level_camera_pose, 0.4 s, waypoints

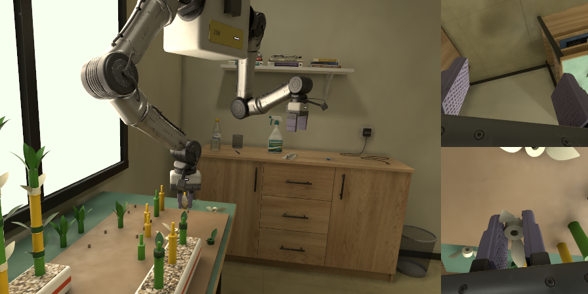R -100 359 926, 0 100 0, -98 0 -18, 20. L 322 132 1241, 0 100 0, -60 0 -80, 94. Base. Camera 441, 1 18 98, 100 -4 0
R475590481500600500402500482020 L581533560500600500440500420094 B500500500

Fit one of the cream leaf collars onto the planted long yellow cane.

R476571450500600500402500481000
